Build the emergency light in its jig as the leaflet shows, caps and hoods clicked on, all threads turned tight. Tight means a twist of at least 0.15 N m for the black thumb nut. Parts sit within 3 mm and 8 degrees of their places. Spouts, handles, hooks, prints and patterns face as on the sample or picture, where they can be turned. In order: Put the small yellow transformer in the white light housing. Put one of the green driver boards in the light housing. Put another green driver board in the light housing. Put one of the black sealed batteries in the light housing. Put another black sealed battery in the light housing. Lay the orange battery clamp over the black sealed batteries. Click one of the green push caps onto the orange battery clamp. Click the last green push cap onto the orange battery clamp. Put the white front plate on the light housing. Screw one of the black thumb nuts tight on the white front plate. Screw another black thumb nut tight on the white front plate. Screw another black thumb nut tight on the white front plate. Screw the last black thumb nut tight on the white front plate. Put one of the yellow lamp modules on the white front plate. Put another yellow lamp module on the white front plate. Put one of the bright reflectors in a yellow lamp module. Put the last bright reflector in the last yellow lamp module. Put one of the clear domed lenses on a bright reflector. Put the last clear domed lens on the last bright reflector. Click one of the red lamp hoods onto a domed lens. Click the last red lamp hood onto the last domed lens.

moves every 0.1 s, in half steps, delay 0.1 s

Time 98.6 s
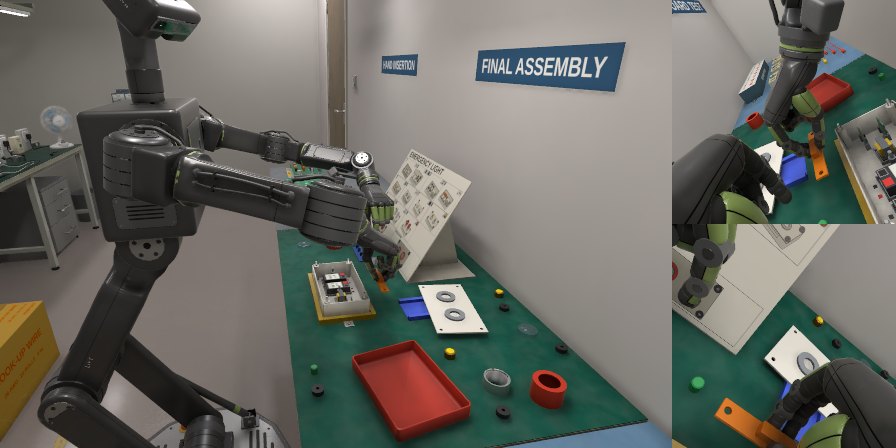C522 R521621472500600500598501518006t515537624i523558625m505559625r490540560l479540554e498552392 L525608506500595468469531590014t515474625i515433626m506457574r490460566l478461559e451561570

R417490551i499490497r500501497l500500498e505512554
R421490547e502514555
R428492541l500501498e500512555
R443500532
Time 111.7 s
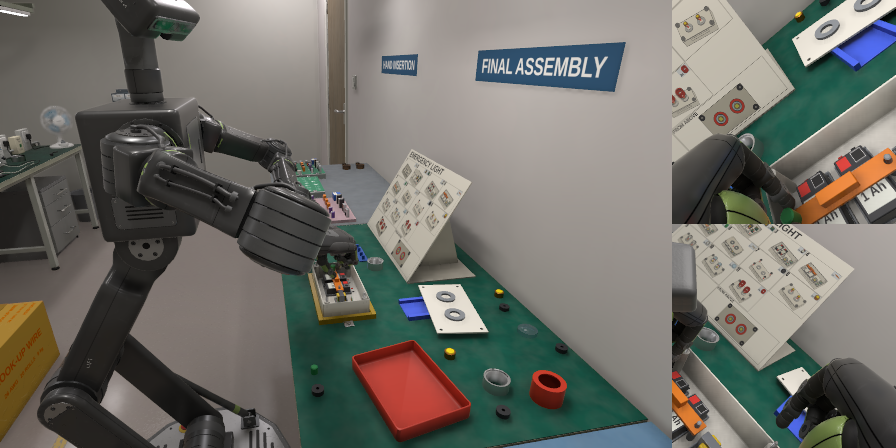C522 R501610455517596524581472551013t515526624i515566625m506543574r490540566l479539560e484545358 L498628498501600498402500482005t515468625i516439626m506456568r490459561l479460555e451567567

L497482503i499495499r500500502l500501502
L497480501502500501500t500502499i499498499m500500502r500501503l500501503
L497482501m500500502r500501503e506486501
L498488499i500501500m500500502r500500502
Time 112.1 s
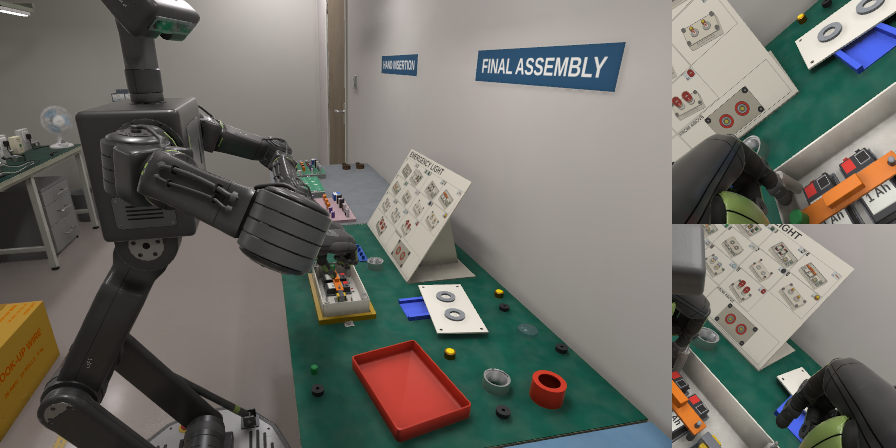C522 R501609455517596524581472551013t515526624i515566625m506543574r490540566l479539560e484545358 L498625498500600500402500482011t515471624i515435625m507456571r490460564l478461558e452565567

Lm500500502r500500502l500500501
L497498501m500500502
Lm500500502
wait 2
L498500499t500497501i500505500
L498502499
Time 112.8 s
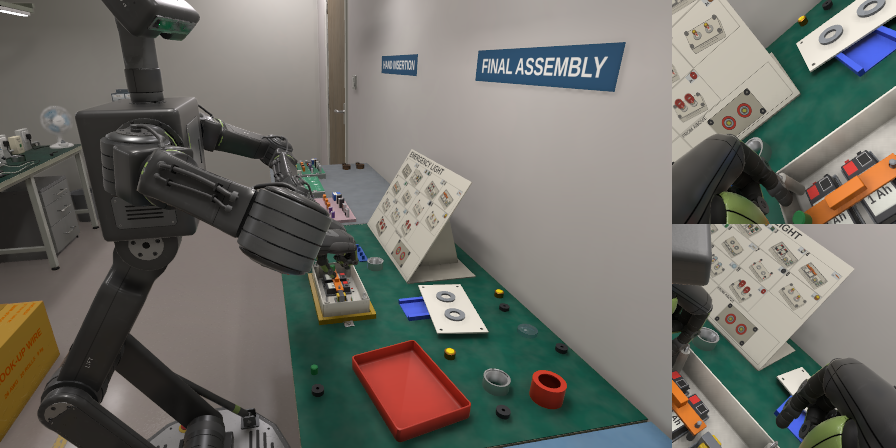C522 R501610455517596524581472551013t515526624i515566625m506543574r490540566l479539560e484545358 L498624498500600500402500482010t515471624i515436625m507457574r490460566l478461559e452564567

L497502501t500496500i501506500
Lt500494500i501506500
L497500501i501505500
L498500499t500495500i500506500
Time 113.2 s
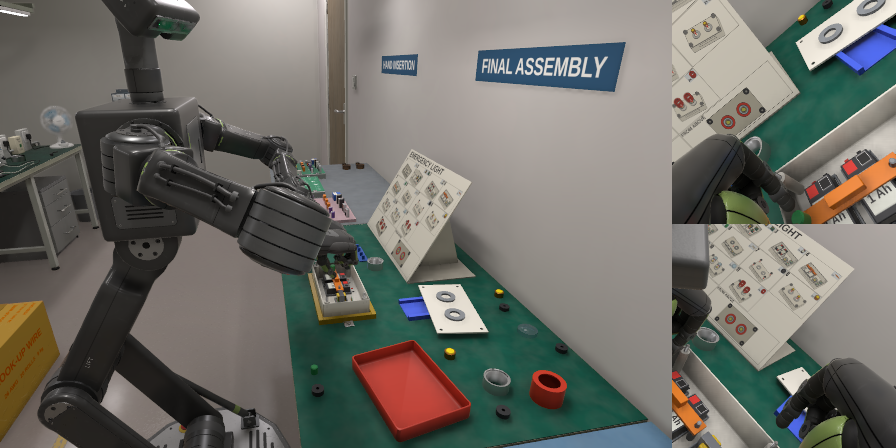C522 R501610455517596524581472551013t515526624i515566625m506543574r490540566l479539560e484545358 L498625498500600500402500482001t515466625i516443626m507457574r490460566l478461559e452565567

L498502499t500495500i500506500
L498502499t500495500
L498502499t500495500
L497502501t500496499i500504499
